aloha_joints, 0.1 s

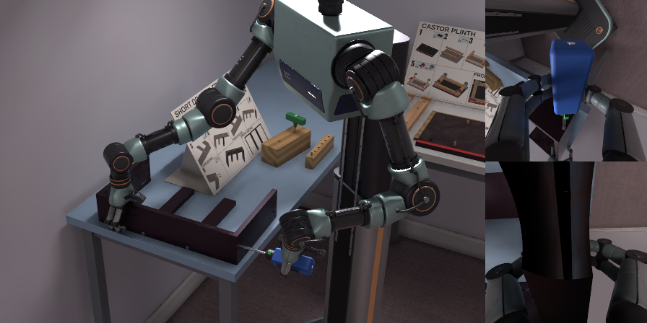R joints 33 0 45 0 -79 -38, 567 -232 9, -1 0 -100, 78 63 0, 35, tips 0 -27 129, 12 26 131, -12 26 131. L joints -24 16 114 47 -100 -127, 232 186 69, -23 -49 -84, 67 55 -51, 35, tips 0 28 145, 12 -25 145, -12 -24 145. Torso joints 890. Base. Camera 986 1513 1270, -36 -78 -51, -91 42 0
[-0.412, 0.286, 1.993, 0.812, -1.740, -2.224, 0.28, 0.000, 0.028, 0.145, 0.012, -0.025, 0.145, -0.012, -0.024, 0.145, 0.570, -0.006, 0.791, -0.001, -1.371, -0.672, 0.28, 0.000, -0.027, 0.129, 0.012, 0.026, 0.131, -0.012, 0.026, 0.131, 0.890, 0.000, 0.000, 0.000]

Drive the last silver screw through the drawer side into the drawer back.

[-0.395, 0.296, 1.975, 0.842, -1.753, -2.216, 0.16, 0.000, -0.012, 0.124, 0.012, 0.007, 0.133, -0.012, 0.007, 0.132, 0.565, -0.010, 0.736, -0.010, -1.325, -0.667, 0.28, 0.000, -0.027, 0.129, 0.012, 0.026, 0.131, -0.012, 0.026, 0.131, 0.889, 0.000, 0.000, 0.000]
